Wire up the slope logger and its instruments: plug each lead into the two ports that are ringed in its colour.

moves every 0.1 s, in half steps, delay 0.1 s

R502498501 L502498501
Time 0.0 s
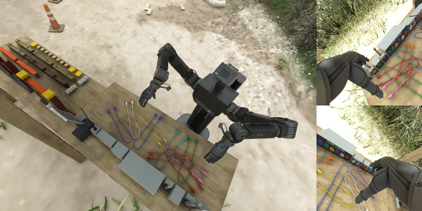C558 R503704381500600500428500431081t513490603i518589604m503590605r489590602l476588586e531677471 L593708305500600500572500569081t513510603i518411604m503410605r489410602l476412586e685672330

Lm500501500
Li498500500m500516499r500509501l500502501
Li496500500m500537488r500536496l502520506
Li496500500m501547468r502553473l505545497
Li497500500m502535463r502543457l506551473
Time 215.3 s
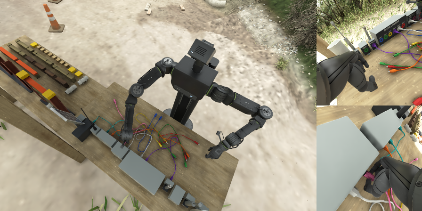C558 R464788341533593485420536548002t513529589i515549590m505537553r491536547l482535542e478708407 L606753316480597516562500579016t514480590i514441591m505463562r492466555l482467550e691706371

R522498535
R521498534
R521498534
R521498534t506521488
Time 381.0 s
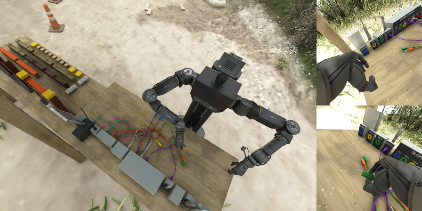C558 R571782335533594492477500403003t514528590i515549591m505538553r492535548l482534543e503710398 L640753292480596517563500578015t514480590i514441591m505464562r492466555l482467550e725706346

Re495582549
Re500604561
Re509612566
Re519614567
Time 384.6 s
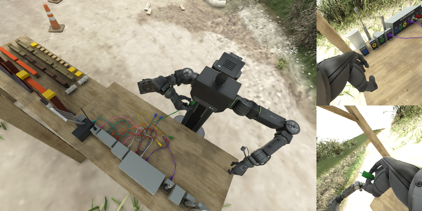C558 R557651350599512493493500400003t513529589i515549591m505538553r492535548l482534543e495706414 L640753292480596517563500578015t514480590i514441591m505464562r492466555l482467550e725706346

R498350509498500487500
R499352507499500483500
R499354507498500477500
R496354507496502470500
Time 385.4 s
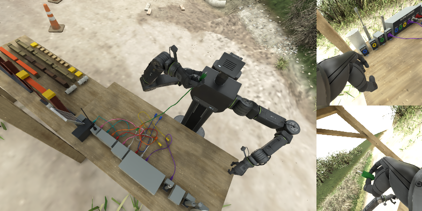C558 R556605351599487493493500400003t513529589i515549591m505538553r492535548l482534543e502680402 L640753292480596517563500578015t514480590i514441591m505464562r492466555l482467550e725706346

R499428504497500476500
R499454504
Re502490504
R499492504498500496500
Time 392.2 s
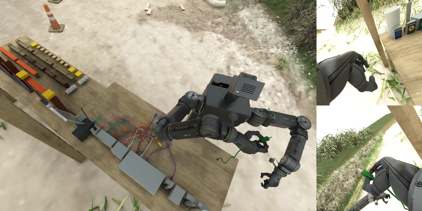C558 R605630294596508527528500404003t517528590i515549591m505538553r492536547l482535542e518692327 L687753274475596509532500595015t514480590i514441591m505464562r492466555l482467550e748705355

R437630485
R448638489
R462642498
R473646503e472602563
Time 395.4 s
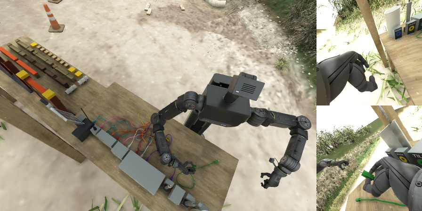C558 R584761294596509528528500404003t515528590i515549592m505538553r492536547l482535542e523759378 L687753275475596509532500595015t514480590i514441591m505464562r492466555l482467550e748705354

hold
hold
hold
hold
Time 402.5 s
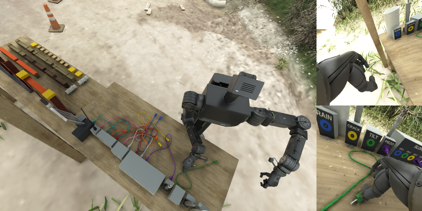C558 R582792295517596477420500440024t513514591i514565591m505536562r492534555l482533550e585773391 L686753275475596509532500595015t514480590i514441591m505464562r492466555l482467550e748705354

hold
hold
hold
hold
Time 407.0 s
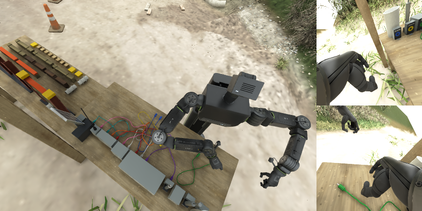C558 R619755299532594514544499410015t514520591i514559591m505536563r492534555l482533550e522729333 L686753275475596509532500595015t514480590i514441591m505464562r492466555l482467550e748705355

R493500502
hold
hold
hold
R503518497500494500500
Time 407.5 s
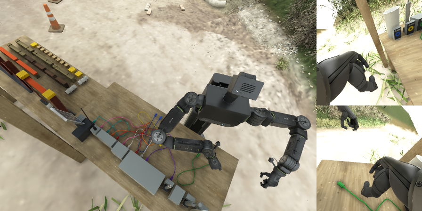C558 R618755299531594515544500410015t514520591i514559591m505536563r492534555l482533550e522728332 L686753275475596509532500595015t514480590i514441591m505464562r492466555l482467550e748705355

R506542490500490500500
R513572479500482500500
R518592473500478500500
R518594473498478499500
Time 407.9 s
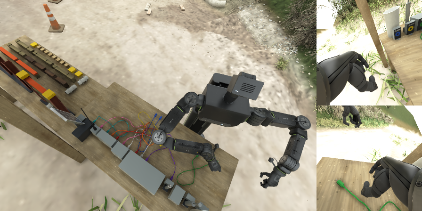C558 R620764297529594518551500414015t514520591i514559591m505536563r492534555l482533550e523731333 L686753275475596509532500595015t514480590i514441591m505464562r492466555l482467550e748705355

R515586476498480499500
R510566482498486499500
R508550488500490500500
R504530493500494500500
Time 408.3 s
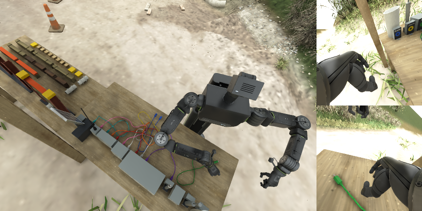C558 R622776293528594520559500419015t514520591i514559591m505536563r492534555l482533550e527735333 L686753275475596509532500595015t514480590i514441591m505464562r492466555l482467550e748705355

hold
hold
hold
hold
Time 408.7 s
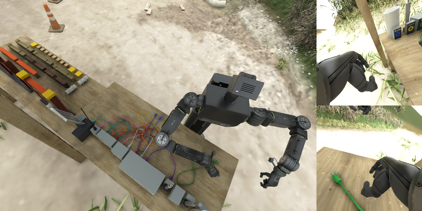C558 R623778292527594521560500420015t514520591i514559591m505536563r492534555l482533550e527736332 L686753275475596509532500595015t514480590i514441591m505464562r492466555l482467550e748705355

B499501499
B495506491
B488517475
B481530457
B474541443
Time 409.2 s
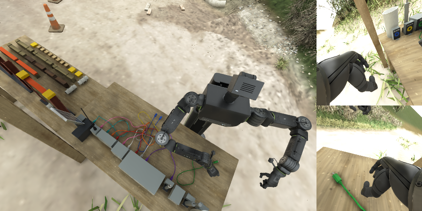C558 R622779294529594520556500417015t514520591i514559591m505536563r492534555l482533550e531736341 L685753274476597510536500593015t514480590i514441591m505464562r492466555l482467550e752706350

B470548434
B469550431
B470548433
B474542441
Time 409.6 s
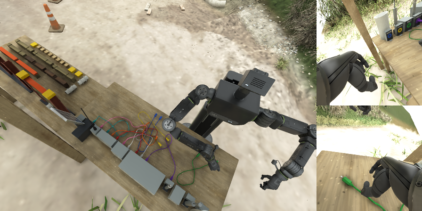C558 R628778303531594514540500408015t514520591i514559591m505536563r492534555l482533550e546736367 L686753272477596514553500585015t514480590i514441591m505464562r492466555l482467550e765705332

B479532454
B487520472
B495508489
hold
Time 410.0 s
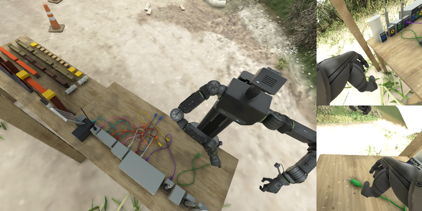C558 R631778307533594510529500404015t514520591i514559591m505536563r492534555l482533550e555736378 L685753269479596517562500578015t514480590i514441591m505464562r492466555l482467550e769705323

hold
hold
hold
hold
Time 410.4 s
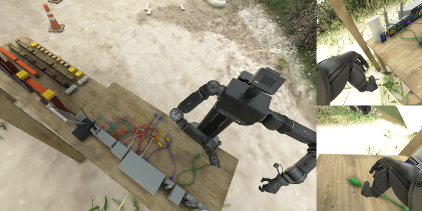C558 R630779307533594510529500404015t514520591i514559591m505536563r492534555l482533550e554736377 L684753269480596517562500578015t514480590i514441591m505464562r492466555l482467550e769705323

hold
hold
hold
hold
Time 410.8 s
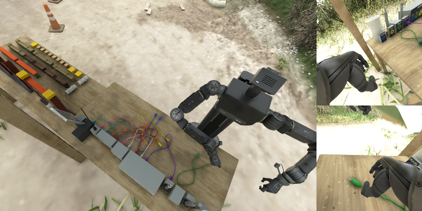C558 R631778307533594510529500404015t514520591i514559591m505536563r492534555l482533550e555736377 L684753269479596517562500578015t514480590i514441591m505464562r492466555l482467550e769705323

hold
R507510504
R515524507
R526550509
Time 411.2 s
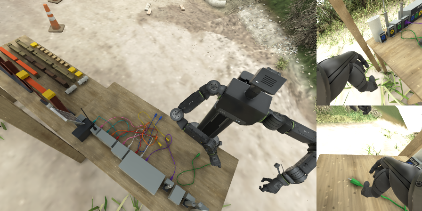C558 R631780307533594510529500404015t514520591i514559591m505536563r492534555l482533550e555737377 L684753269479596517562500578015t514480590i514441591m505464562r492466555l482467550e769705323

R534568513
R528570511
R519560509
R506548505
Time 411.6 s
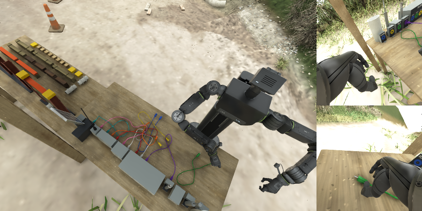C558 R636790309533594511529501404015t514520591i514559591m505536563r492534555l482533550e559743378 L684753269480596517562500578015t514480590i514441591m505464562r492466555l482467550e769705323

R502538504
R500528503
R500520503
R500512503
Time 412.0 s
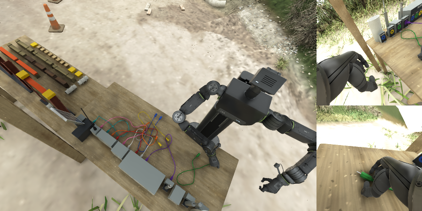C558 R636795309533594511529500404015t514520591i514559591m505536563r492534555l482533550e561745379 L684753269480596517562500578015t514480590i514441591m505464562r492466555l482467550e769705323

hold
R499502502
hold
Rt501505500i501495500
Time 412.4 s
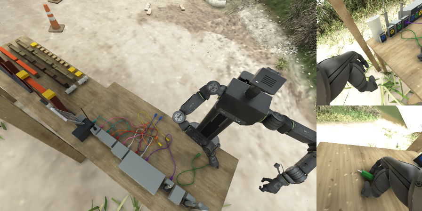C558 R636796309533594510529500404015t514520591i514559591m505536563r492534555l482533550e561746379 L684753269480596517562500578015t514480590i514441591m505464562r492466555l482467550e769705323

hold
Ri500495500
Rt500502500i500495500
Ri501495500
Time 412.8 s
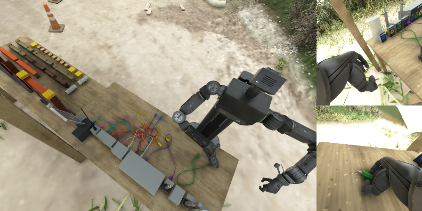C558 R636796309533594510529500404007t515525591i515553592m505536563r492534555l482533550e561746379 L684753269480596517562500578015t514480590i514441591m505464562r492466555l482467550e769705323

Rt500502500i501495500
Rt500502498i501496498
Rt501512494i502489493m500500498r500500498l500501498
Rt503520488i504482486m500500497l501500498
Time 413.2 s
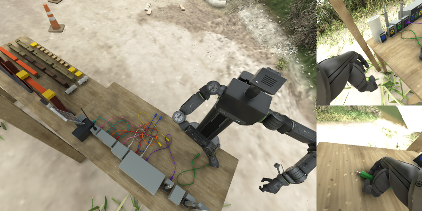C558 R636796309533594510529500404005t515526590i516549591m505536562r492534555l482533550e561746379 L684753269480596517562500578015t514480590i514441591m505464562r492466555l482467550e769705323

Rt503522487i504481486r500500497l501500498
Rt503523486i504480486m500500497l501500498
Rt503522487i504480487r500500498
Rm500500497r500500498l500500498
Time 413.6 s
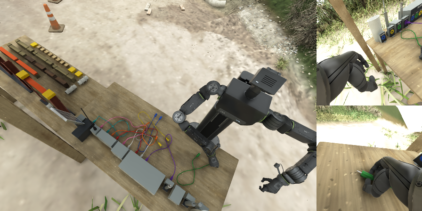C558 R636796309533594510529500404003t514527589i516549591m505536558r492534552l483533547e561746379 L684753269479596517562500578015t514480590i514441591m505464562r492466555l482467550e769705323

Rr500500498l500500498
R500500503
Ri505479485m500500497r500500498l500501498
hold
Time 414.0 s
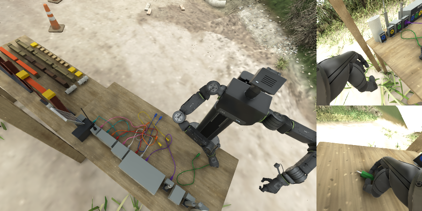C558 R636797309533594510529500404003t514528590i516549591m505536556r492534550l482533545e561746379 L684753269480596517562500578015t514480590i514441591m505464562r492466555l482467550e769705323

hold
Rm500501498r500501498l500501499
hold
R500494503
R500486503
R500474503r499501499
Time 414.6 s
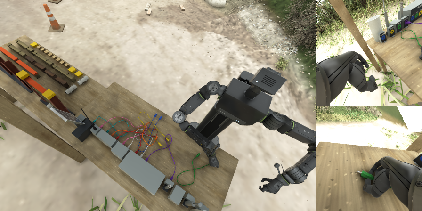C558 R636796309533594510529500404003t514528590i515549591m505538553r492535547l482535543e561746379 L684753269480596517562500578015t514480590i514441591m505464562r492466555l482467550e769705323

R500460503
R499448502
R499440502e484474488
R499442502e485472487
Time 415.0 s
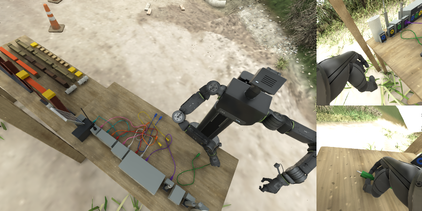C558 R636789309533594510529500404003t514528590i515549591m505538553r491536547l482535543e559743378 L684753269479596517562500578015t514480590i514441591m505464562r492466555l482467550e769705323

R500450503
R500462503
hold
hold
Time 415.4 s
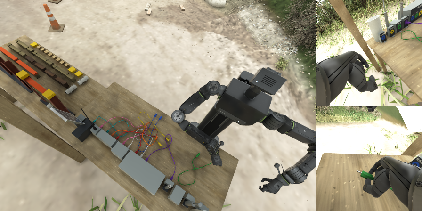C558 R636783309533594510529500404003t514528590i515549591m505538553r491536547l482535543e558740377 L684753269479596517562500578015t514480590i514441591m505464562r492466555l482467550e769705323

hold
hold
hold
R489490501500508500500
R477482502503518500500
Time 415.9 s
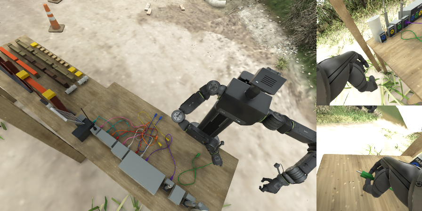C558 R636782309533594510529500404003t514528590i515549591m505538553r491536547l482535543e558740377 L684753269479596517562500578015t514480590i514441591m505464562r492466555l482467550e769705323

R459470501504532501500
R448462502506542502500
R439458503506548502500
R435460502507550501500
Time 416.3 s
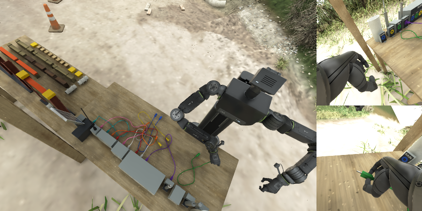C558 R629777308534594506509503401003t514528590i515549591m505538553r491536547l482535543e555739380 L684753269479596517562500578015t514480590i514441591m505464562r492466555l482467550e769705323

R431464501507550501500
R428472501507550501500
R425480504507550501500
R424488505507550501500e477478520
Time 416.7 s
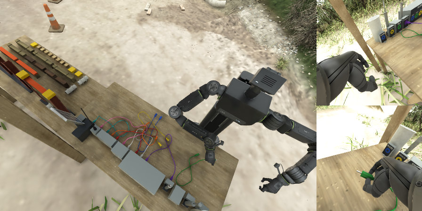C558 R618772308535594501482507402003t514528590i515549591m505538553r491536547l482535543e552738384 L684753269479596517562500578015t514480590i514441591m505464562r492466555l482467550e769705323

R424494505508552499500e471464515
R421500506508552499500e465448510
R421502506507552498500e467442508
R421504506507550498500e468440507
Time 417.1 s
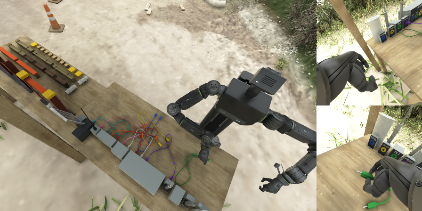C558 R606772308535594495456512411003t514528590i515549591m505538553r491536547l482535543e548732386 L684753269479596517562500578015t514480590i514441591m505464562r492466555l482467550e769705323

R421504506507550498500e472440505
R421504506508550497500e476442503
R421504506508550497500t504522487r500501500e477442502
R421506506507550495500e480442501
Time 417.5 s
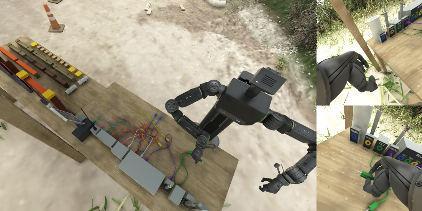C558 R593773308534593489434516427003t514528590i515549591m505538553r491536547l482535543e543723387 L684753269479596517562500578015t514480590i514441591m505464562r492466555l482467550e769705323

R421506506505552497500e482440500
R421504506507552495500e486444498
R421504506505552494500e489444498
R421504506505550494500e491444495
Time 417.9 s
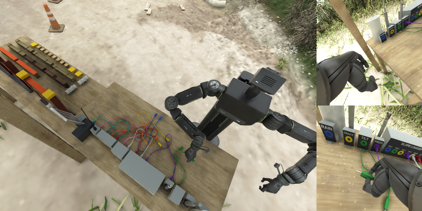C558 R581774308533593483416520449003t515527590i515549591m505538553r491536547l482535543e541714387 L684753269480596517562500578015t514480590i514441591m505464562r492466555l482467550e769706323

R424504505504550495500e494452495
R422504504504550495500e495460496
R421506506505550494500e497468497
R421506506504552493500e497476500
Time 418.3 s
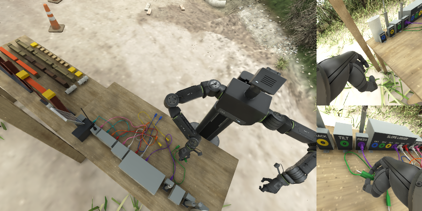C558 R569775308531592477407524474003t515527590i515549591m505538553r491536547l482535543e540707387 L684753269479596517562500578015t514480590i514441591m505464562r492466555l482467550e769705323

R423504507502552494500
R424504505501552493500e499490502
R424504505501550493500e500486497
R422506504501550493500e500486497
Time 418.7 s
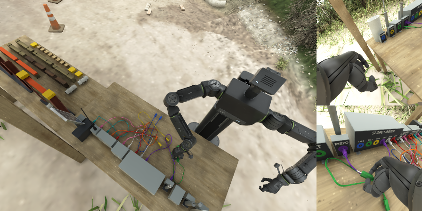C558 R556776309527591469404529501003t515527590i515549591m505538553r491536547l482535543e539704388 L684753269480596517562500578015t514480590i514441591m505464562r492466555l482467550e769705323

R421506506501550493500
R422506504501552493500
R422506504500552494500
R424510503498552493500
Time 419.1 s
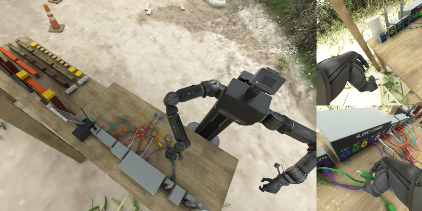C558 R544777309521590463410533527003t515527590i515549591m505538553r491536547l482535543e539704387 L684753269480596517562500578015t514480590i514441591m505464562r492466555l482467550e769706323

R428520498498550493500
R434530493498548493500
R448538487497542495500
R463542484498534496500
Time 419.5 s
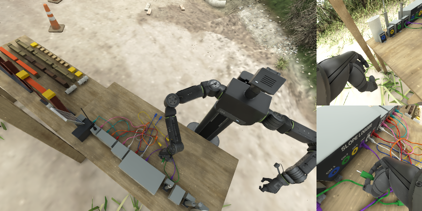C558 R533781307515589458421536550003t515527590i515549591m505538553r491536547l482535543e541708385 L684753269480596517562500578015t514480590i514441591m505464562r492466555l482467550e769706323

R476540482498522499500
R483536480
R486524483
R491514486e513506476
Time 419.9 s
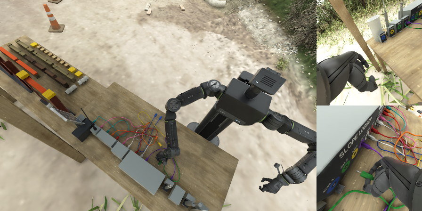C558 R529787304511589456427537557003t515527590i515549591m505538553r491536547l482535543e543712380 L684753269480596517562500578015t514480590i514441591m505464562r492466555l482467550e769706323

R492504493
hold
hold
hold
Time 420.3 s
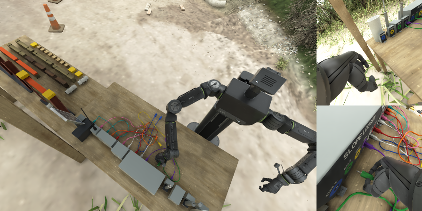C558 R528788302511589456427537557003t515527590i515549591m505538553r491536547l482535543e544712378 L684753269480596517562500578015t514480590i514441591m505464562r492466555l482467550e769705323

R495498490496498502500
R489498480495498503500
R486498477
R487498481
R489498488
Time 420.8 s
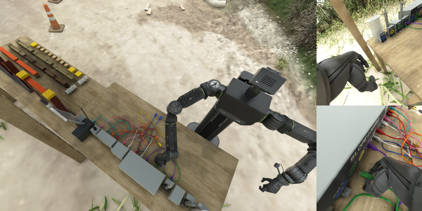C558 R526787299510588454426537555003t515527590i515549591m505538553r491536547l482535543e545712376 L684753269480596517562500578015t514480590i514441591m505464562r492466555l482467550e769705323

R492498491
R491498492
R492500493
R494500495
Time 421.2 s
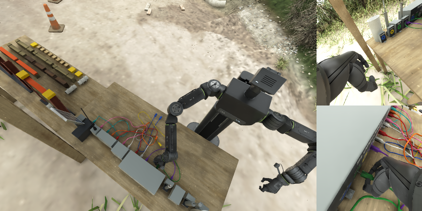C558 R525787297510588454426538555003t515528590i515549591m505538553r491536547l482535543e547713374 L684753269480596517562500578015t514480590i514441591m505464562r492466555l482467550e769705323

R497500497
hold
hold
hold
R498498499
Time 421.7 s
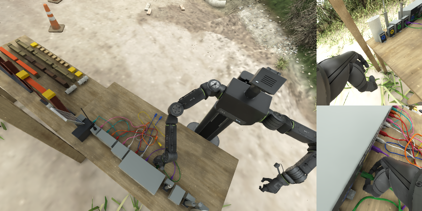C558 R525788297510588454426537555003t514528590i515549591m505538553r491536547l482535543e547713374 L684753269480596517562500578015t514480590i514441591m505464562r492466555l482467550e769705323

R497498495
R494498492
R492498491t505522487
R494498489
R494498489
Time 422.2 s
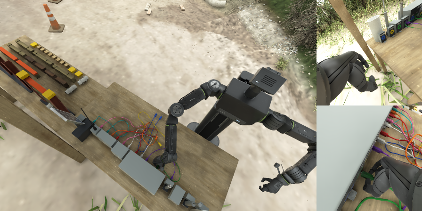C558 R524787296510588454426537555003t514528590i515549591m505538553r491536547l482535543e548714373 L684753269479596517562500578015t514480590i514441591m505464562r492466555l482467550e769705323

R493498486
R492498485
R492498485
R492498485
